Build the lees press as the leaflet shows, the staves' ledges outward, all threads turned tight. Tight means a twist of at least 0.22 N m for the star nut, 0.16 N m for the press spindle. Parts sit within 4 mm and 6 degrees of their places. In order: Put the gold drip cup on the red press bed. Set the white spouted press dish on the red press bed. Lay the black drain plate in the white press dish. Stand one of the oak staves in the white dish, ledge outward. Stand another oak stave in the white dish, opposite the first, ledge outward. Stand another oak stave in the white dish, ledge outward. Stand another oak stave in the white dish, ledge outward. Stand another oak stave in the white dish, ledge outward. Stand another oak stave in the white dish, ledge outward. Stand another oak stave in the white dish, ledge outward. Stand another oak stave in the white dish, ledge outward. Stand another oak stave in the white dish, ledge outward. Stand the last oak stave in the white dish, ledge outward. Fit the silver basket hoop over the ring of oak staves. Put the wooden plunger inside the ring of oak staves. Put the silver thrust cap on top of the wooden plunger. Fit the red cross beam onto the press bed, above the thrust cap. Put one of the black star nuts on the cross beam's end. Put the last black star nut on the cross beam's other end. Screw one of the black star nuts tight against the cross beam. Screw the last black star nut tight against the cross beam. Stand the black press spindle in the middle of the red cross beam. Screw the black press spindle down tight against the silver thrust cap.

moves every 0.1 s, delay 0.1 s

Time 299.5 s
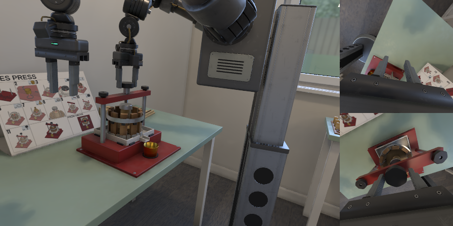C515 R460538472500600500555500584065e474440526 L436530390500600501402500522044e462441338

R500499500500444500500
R500500501500444500500
R501500500500443500500e505488493
R501500500500443500500
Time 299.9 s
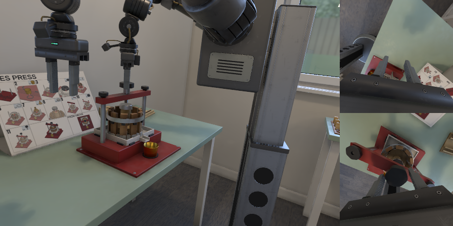C515 R460538472500600500474500597065e476436523 L436530390500600501402500522044e462441338

R500499500500444500500
R500500500500444500500e505489492
R500500501500444500500
R500500501500444500500
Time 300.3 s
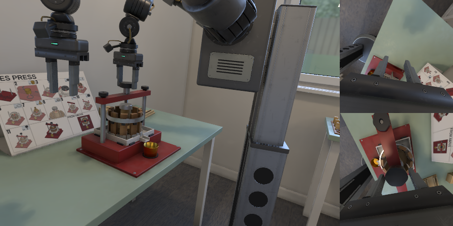C515 R460538472500600500411500545065e478431520 L436530390500600501402500522044e462441338

R500499500500443500500
R500499500500444500500e502497497
R500500500500444500500
R500500501500456499500
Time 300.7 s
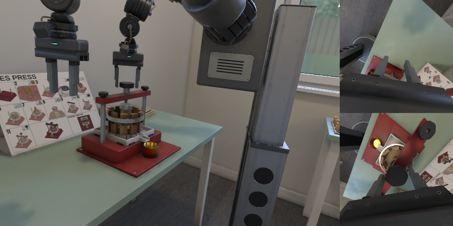C515 R460537472500600500407500464065e480428517 L437530390500600501402500522044e462441338

R500500501500478500500
R500500500500494500500
hold
hold
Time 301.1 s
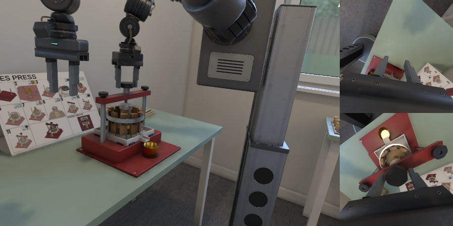C515 R460538472500600500428500430065e481427516 L436530390500600501402500522044e462441338

R501500500500500500460
R501500500500500500460
R500500500500500500460
R500500500500500500460
R501500501500500500490
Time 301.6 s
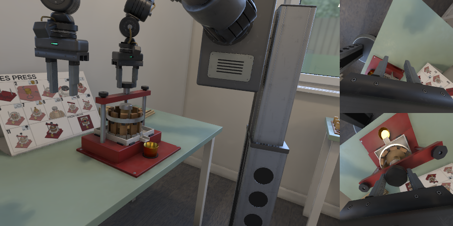C515 R460538472500600500428500430056e481427516 L436530390500600501402500522044e462441338

R501500501500500500490
R501500501500512500490
R501500500500534500500
R501500500500549500500
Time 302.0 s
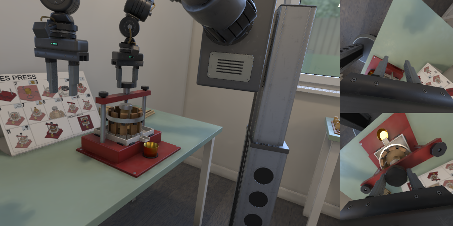C515 R460538472500600500420500440055e480427517 L436530390500600501402500522044e462441338

R501500500500554500500
R500500500500555500500
R500500500500555500500
R500500500500554500500e496508506
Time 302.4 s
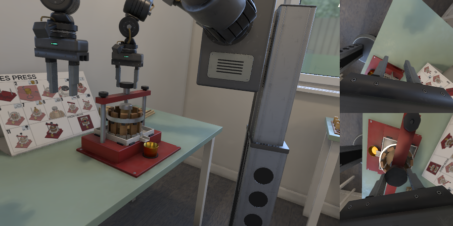C515 R460538472500600500401500515055e478432520 L436530390500600501402500522044e462441338

R500500500500554500500
R500500500500555500500
R500500500500554501500
R500500500500555501500e497509505
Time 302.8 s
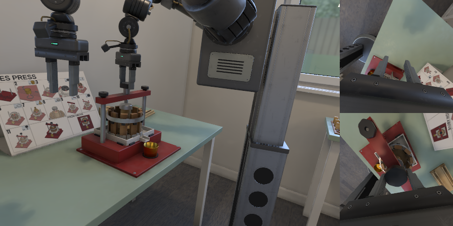C515 R460538472501600500434500575055e476436523 L436530390500600501402500522044e462441338

R500500500500554501500
R500500500500555501500
R500500500500554500500
R500500500500553500500e497508503
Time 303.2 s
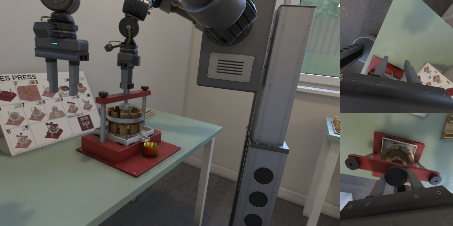C515 R460538472500600500519500598055e474441526 L436530390500600501402500522044e462441338

R500500500500554500500
R500500500500555500500
R500500501500554500500
R500500501500555500500e497509502
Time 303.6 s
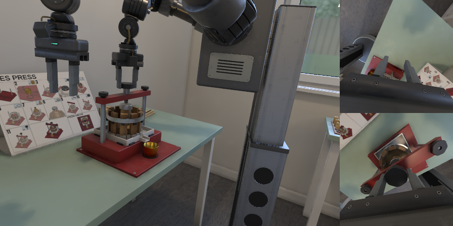C515 R460538472500600500583500555055e472445527 L436530390500600501402500522044e462441338

R500500501500555500500e500499498
R500500501500547500500e502494497
R500500501500535500500
R500500501500522500500
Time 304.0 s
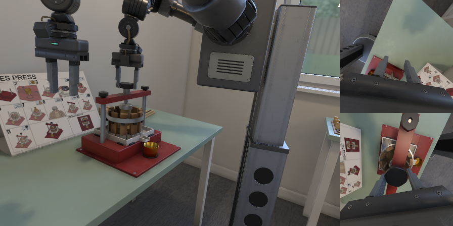C515 R460538472500600500599500486055e472446528 L437530390500600501402500522044e462441338

hold
hold
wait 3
R500500501500502500512
hold
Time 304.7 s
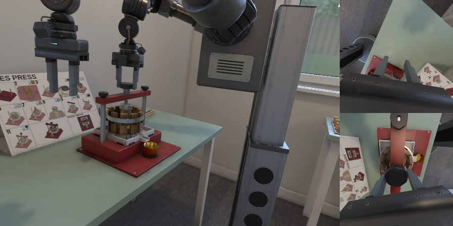C515 R460538472500600500596500474055e472446528 L436530390500600501402500522044e462441338

hold
hold
R501496499
R501490499
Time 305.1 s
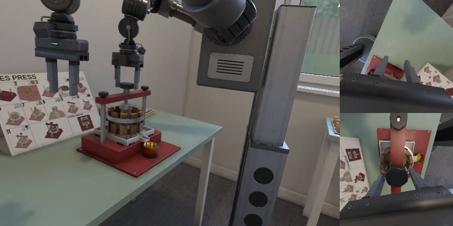C515 R460538472500600500596500472067e472447528 L436530390500600501402500522044e462441338

R500481501
R500472502e509477502
R500470509e514467505
R500473519e515470514
